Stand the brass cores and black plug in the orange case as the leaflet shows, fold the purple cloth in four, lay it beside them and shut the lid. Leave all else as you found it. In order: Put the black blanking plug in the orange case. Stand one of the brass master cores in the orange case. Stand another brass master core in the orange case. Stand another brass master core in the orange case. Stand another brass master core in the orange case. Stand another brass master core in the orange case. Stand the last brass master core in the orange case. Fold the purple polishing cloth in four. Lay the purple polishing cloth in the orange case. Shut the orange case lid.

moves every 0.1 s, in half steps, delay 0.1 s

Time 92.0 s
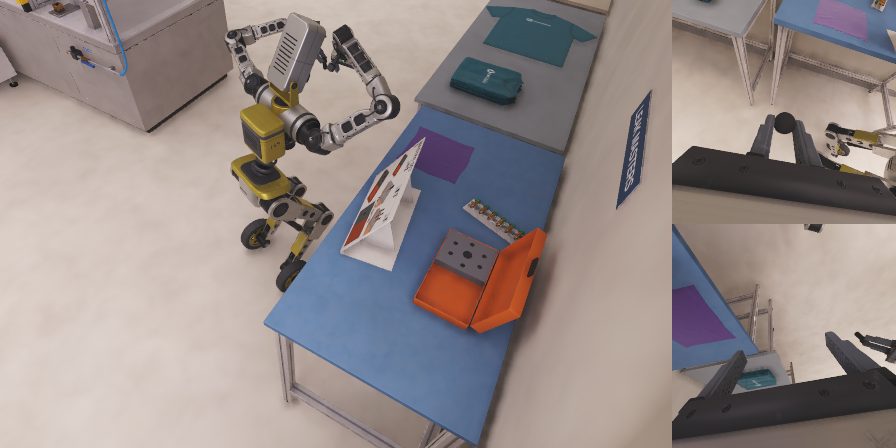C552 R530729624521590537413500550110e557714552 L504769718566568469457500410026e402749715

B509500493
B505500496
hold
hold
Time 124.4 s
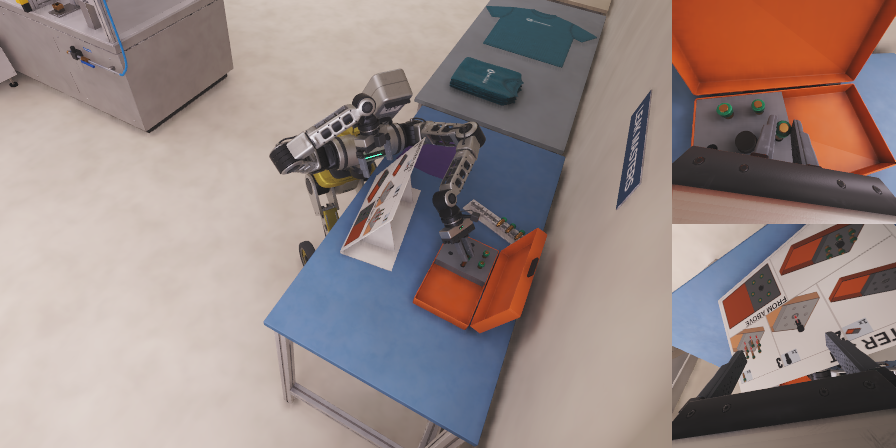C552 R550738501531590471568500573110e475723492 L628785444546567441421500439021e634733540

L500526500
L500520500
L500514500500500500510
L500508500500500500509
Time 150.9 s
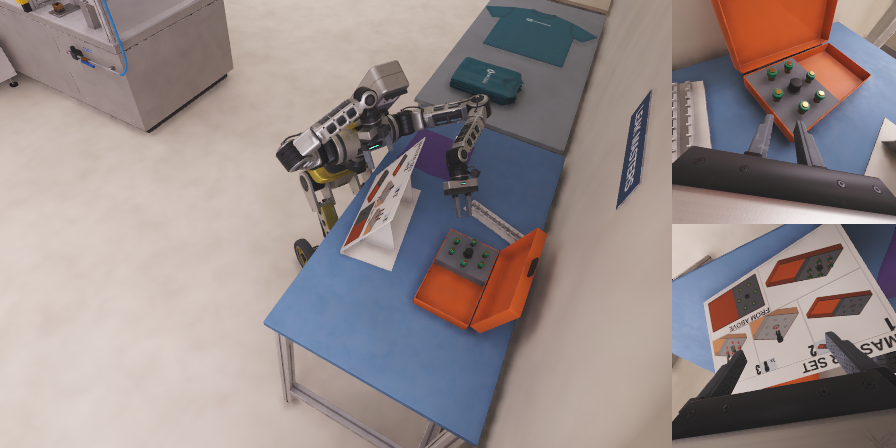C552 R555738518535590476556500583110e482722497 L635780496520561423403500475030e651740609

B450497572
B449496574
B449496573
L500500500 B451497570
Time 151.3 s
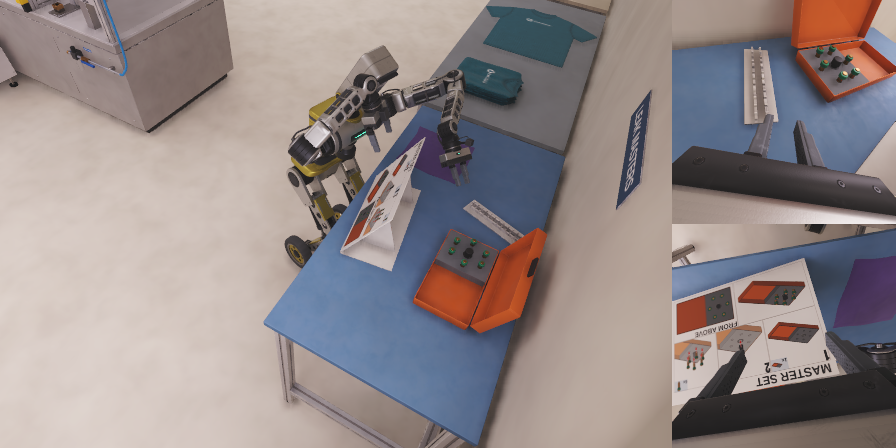C552 R556738542540590485536500593110e491722506 L639780538536560429411500454030e629740653

B456497564
B461498557
B468498547
L501500497 B476499536
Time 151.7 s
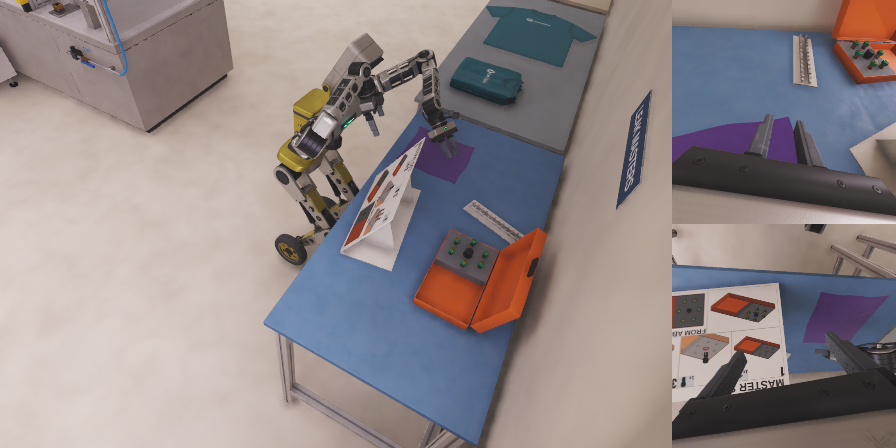C552 R553738562542590492518500598110e495722513 L635780574549560437421500438030e606740683

R501500497 B484500523
L501502497 B493500510
R501500497 L501502497
hold
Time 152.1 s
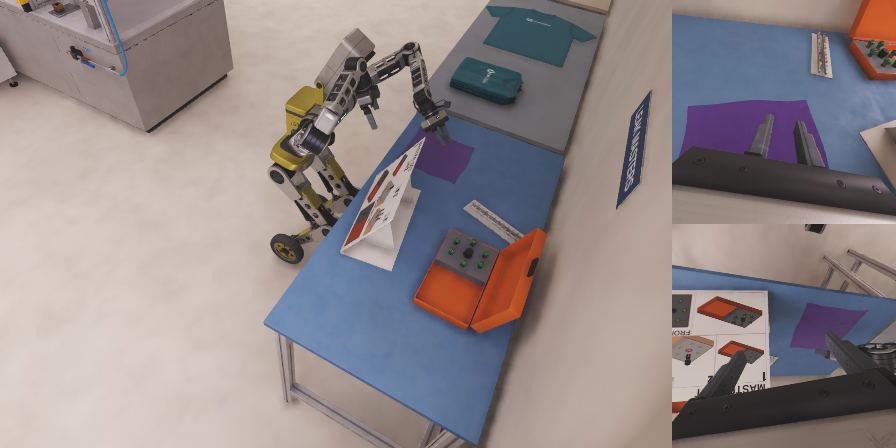C552 R551738568543590495512500599110e496722515 L633780585553560440425500434030e599740689

hold
hold
hold
R516512502501514502460 L503500508505508504514
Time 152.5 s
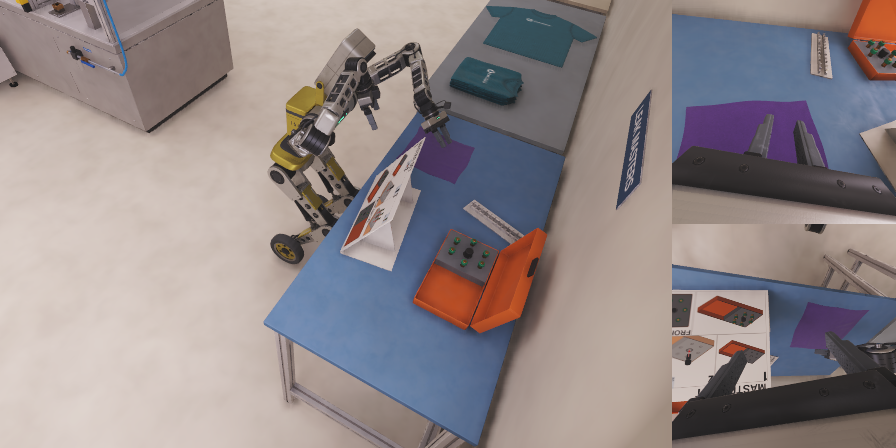C552 R552738567543590495512500599110e496722515 L633780584553561440425500434030e600740689

R531528503501528504460 L505500518510518508500
R549542505501542509460 L510502529514526510500
R559550506504552509474 L511502534517532510500
R565552507504556509500 L512500535519536511500
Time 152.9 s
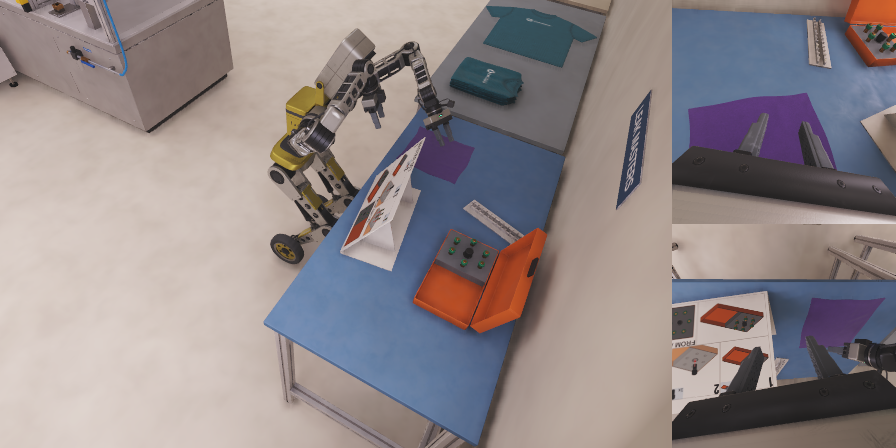C552 R560745568536592486536500593046e505720520 L634780589540568439416500446044e599742694

R565552507506556508500e552488542 L512500535521536510500
R563554508507556507500 L511502534521536510500
R562554506506556506500 L509500535522538507500
R564554505506556506500 L509500535523538506500
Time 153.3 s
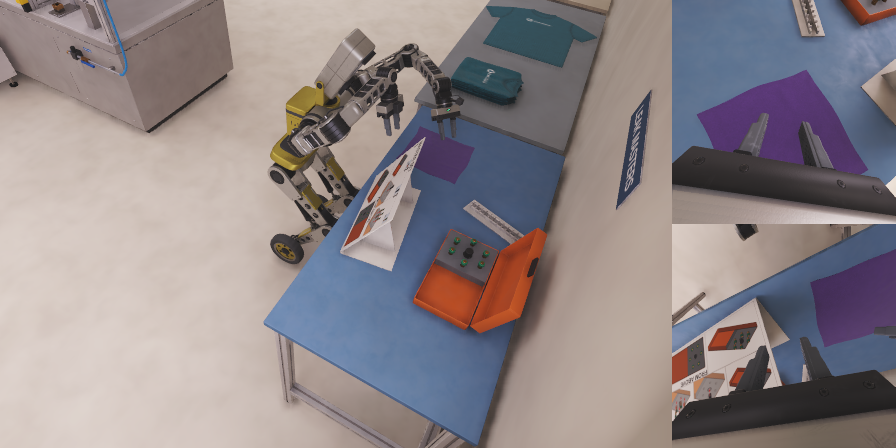C552 R574757569521595478572500569044e518719530 L637780597518580443404500471044e600745694

R564554505508556504500 L509500535522536504500
R565554507509554503500 L511500534523536502500
R563554508511554502500 L512502535524536500500
R563554508510556501500 L512508535523536499500
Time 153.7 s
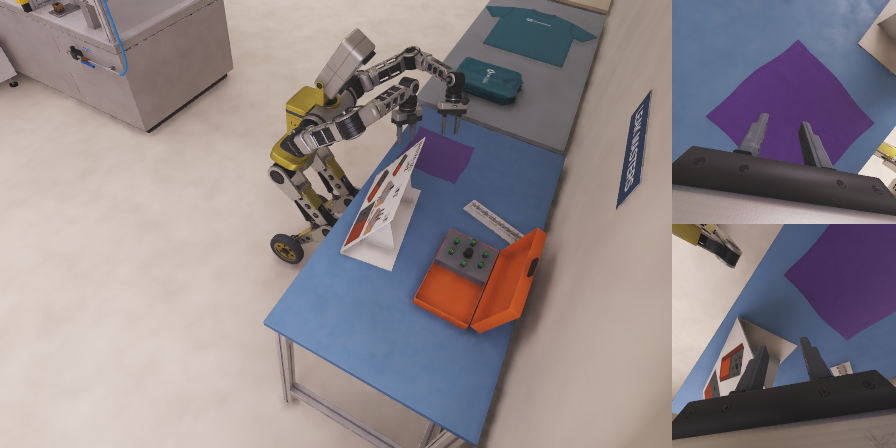C552 R590770571506597478596500527044e531724538 L639780606499590457400500502044e602745689

R564552505510556501500e548530540 L512512535522536497500
R565552507512556499500 L510520537524536496500
R563554508511556498500 L509530535524536493500
R563554508511556498500 L512538535523534492500
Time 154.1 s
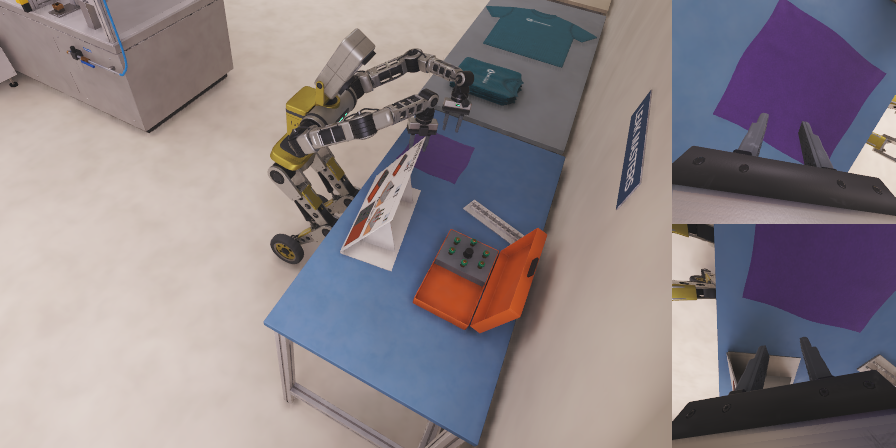C552 R603781572498599485599500489044e542733547 L641783613492596473404500526044e604745684

R562552506509554496500 L512540535520534491500e503500491
R551544504507544496500 L509536528517528493500
R537532504507532496500 L506526520513520494500
R521516503503518498500 L503514512507512496500
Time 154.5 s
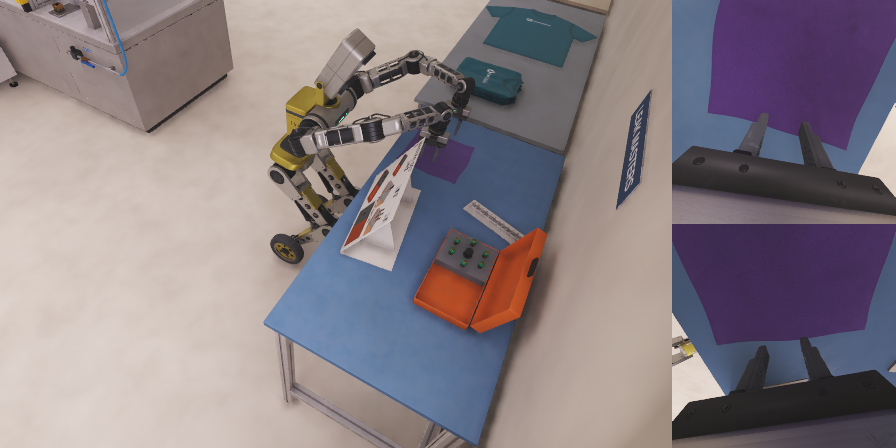C552 R615792574495600493587501451044e550743555 L644792620494599489413500549044e604746683

hold
hold
hold
hold
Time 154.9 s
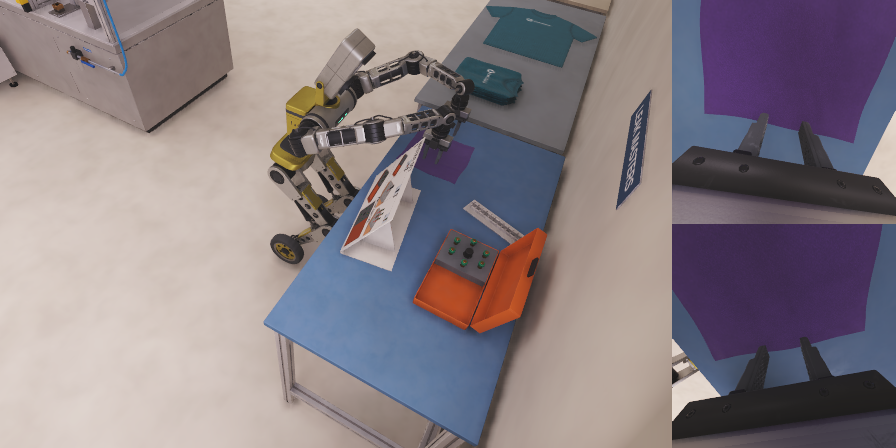C552 R616793574495600493586501449044e550744556 L644793620495599490414500551044e604746683

hold
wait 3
R497520499501500497500 L499520498
R497540499 L498540497
R499544498 L499544498
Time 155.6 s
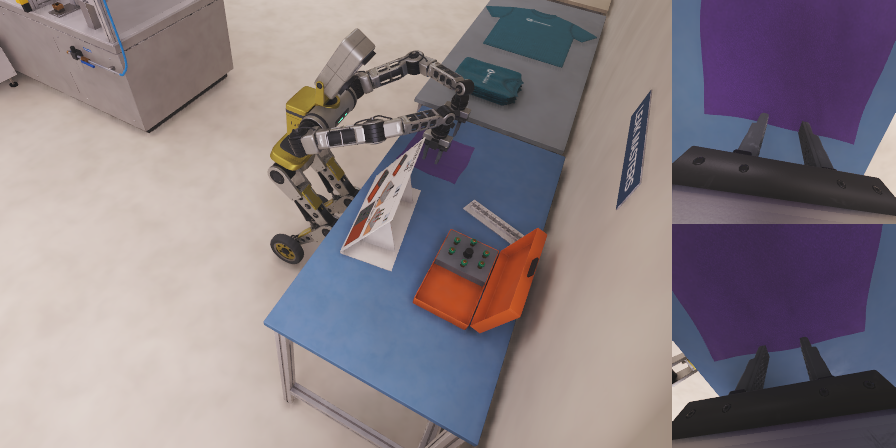C552 R616796574497600493586499449044e550744553 L644796620494599490414500551044e605748684

R500536500 L500534500
R500526500 L498526501
R500518500 L500518500
R500510500 L500510500
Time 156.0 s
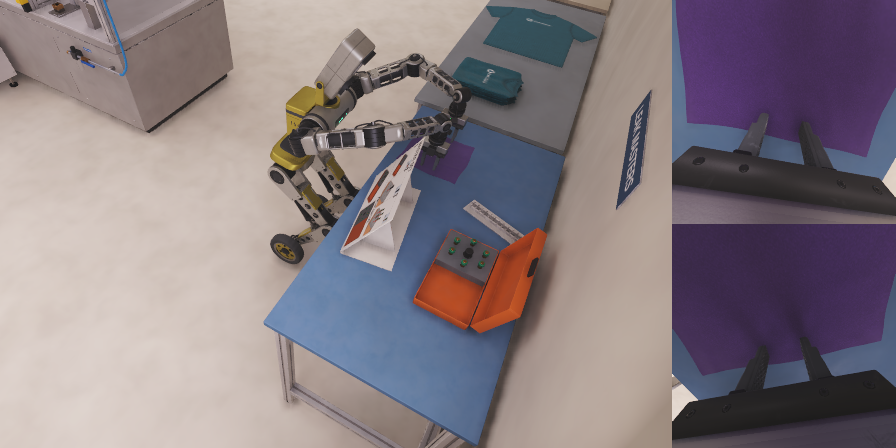C552 R616803574497600493586499449044e551746552 L643803620494599490414500551044e605750685

R500506500500500500485 L500506500500500500490
R500508500 L500508500501500502490
R500508500500500500490 L500508500501500502490
R502508499498500501490 L502508499500500500490
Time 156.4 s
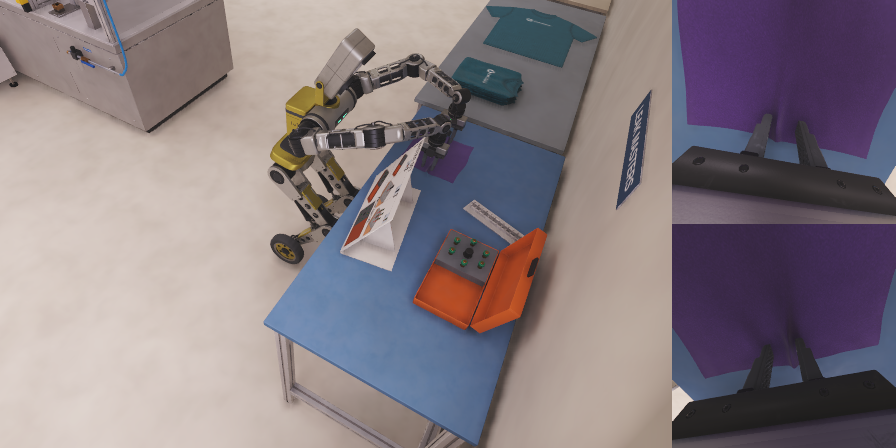C552 R616803574497600494586499449030e551747551 L643803620494599490414500551034e605750684

R500506500498500501490 L500506500500500500490
R500508500498500501490 L500508500500500500490
R500508500500500500490 L500508500501500502490
R500508500500500500490 L500508500499500503490
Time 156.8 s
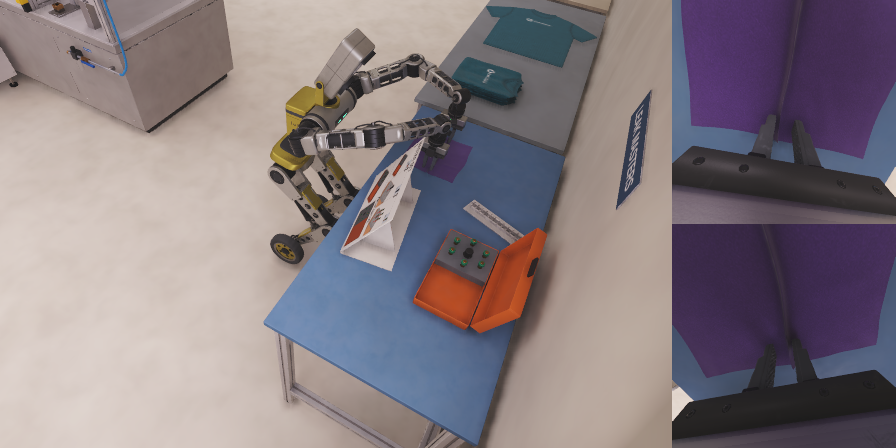C552 R616803574497600494586499449011e551747552 L643803620495599490414500551015e605750684

R501508497498500501495 L503508501498500501493
R500508500498500501494 L501508502500500500493
hold
R499508498501500502495
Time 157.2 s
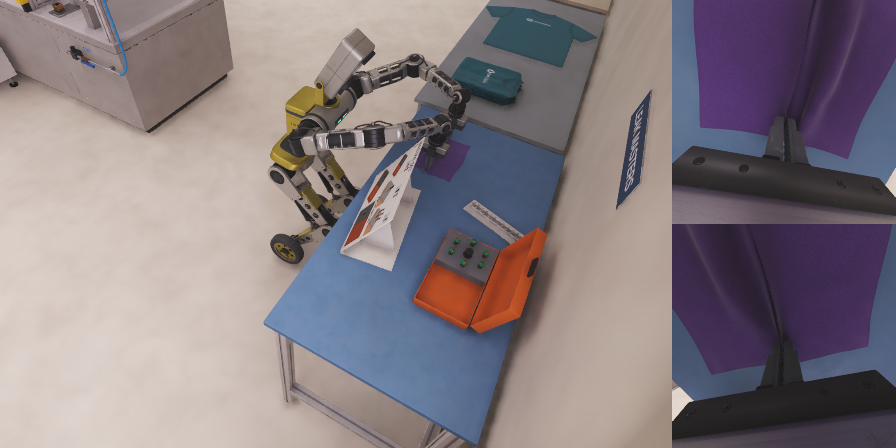C552 R616803574497600493586499449003e550747552 L643803620495599490414501551004e605751685

hold
R502508499498500501500
hold
hold
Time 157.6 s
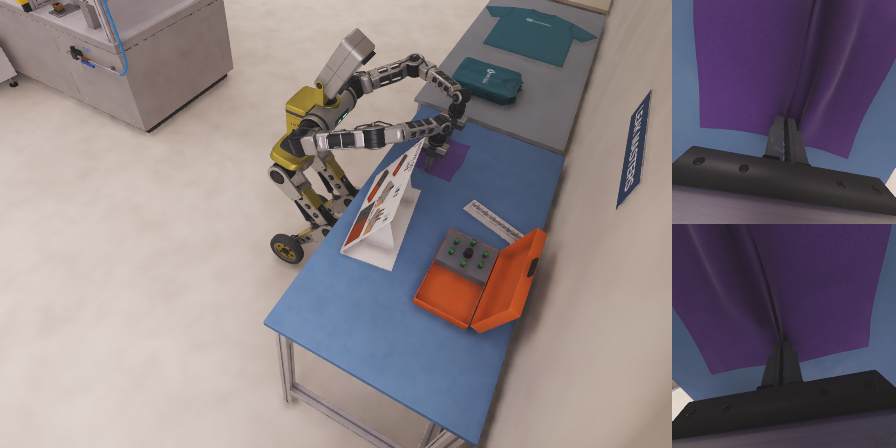C552 R616803574497600494586499449002e551747552 L643803620495599490414501551004e605751685

R499492498 L501492502
R501472497498498501500 L502472503
R506446494495498496500 L509446499497498495500
R513432491492498488500 L514432496494498487500
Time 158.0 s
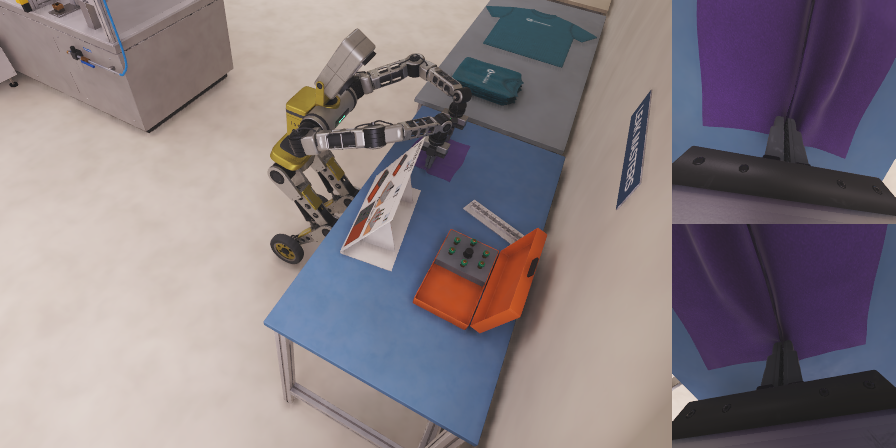C552 R616799574497600493586499449002e550744553 L644799620495599490414501551004e605749684

R523426484486498478500 L523426487487498477500e487468509
R532426479480498470500 L534426482482496469500
R533428478478498464500 L535428481479494466500
R536430478479496466500 L535432481481494465500
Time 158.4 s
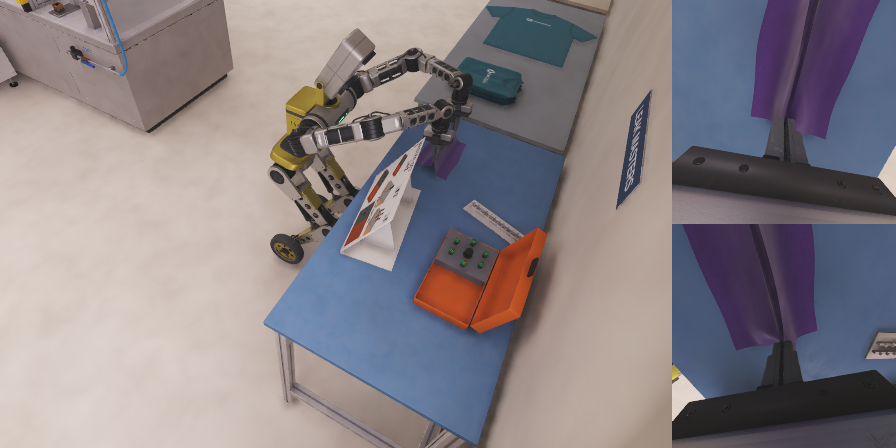C552 R622783570515597481585477452002e546735554 L649783617513597479415522547004e602743687

R530442480483496471500e480462506 L530442484484496470500
R522458486487498477500 L524456489488498479500
R512478492492500488500 L513476494492498488500
hold
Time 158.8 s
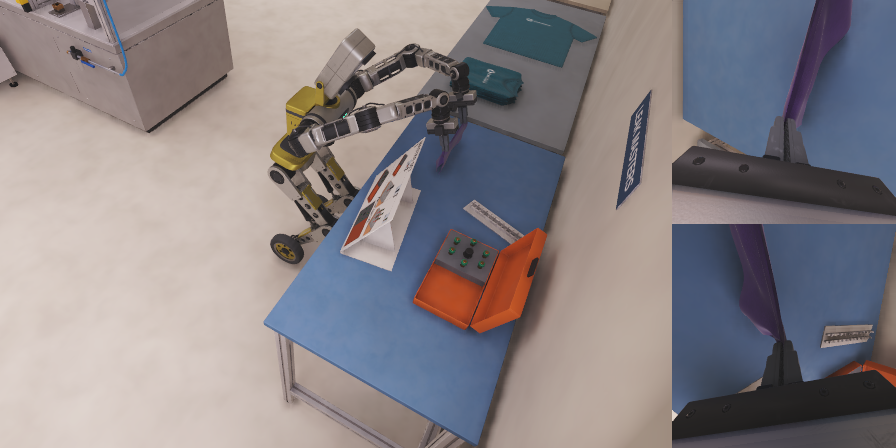C552 R628771567535589471579456458002e542729555 L655771613532589469420544541004e600741689

hold
R499500498
hold
hold
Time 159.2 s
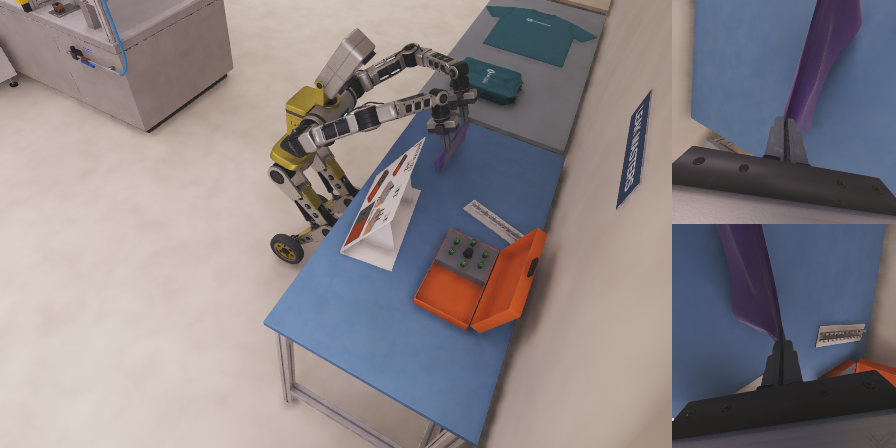C552 R628771567535589471579456458002e542729555 L655771613533589468420544541004e600741690

hold
R500518500 L500520500
R497540502501500497500 L498540501502500499500
R484556508499500496500 L487556509501500497500
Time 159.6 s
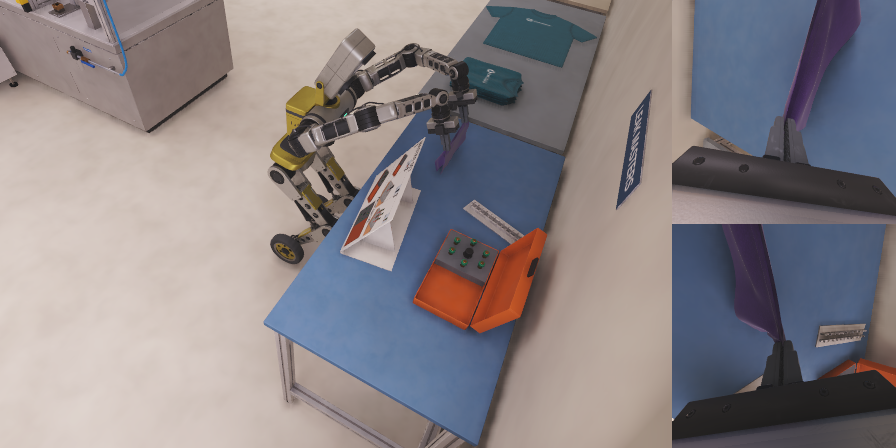C552 R627775567535589471579455458002e542730554 L655775613533589469420544541004e600743691

R470560516498500497500 L471560517498500494500
R460562522497500495500 L461562524496500493500
R456560525497500495500 L456560527496500493500e480524557
R451552528497500495500 L451554531497500495500
